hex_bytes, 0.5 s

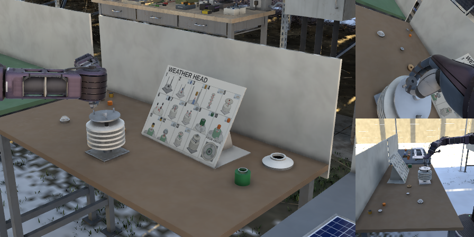R -312 599 1690, -6 100 3, 20 -2 98, 19, tips 13 24 105, 20 56 105, 5 56 105, -9 36 47, -18 35 43. Base. Camera 791, 0 36 93, 100 1 0

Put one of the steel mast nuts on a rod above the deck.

80A7FC82B7F0801803F2D800800800800800800800800800800800800800800800800800800
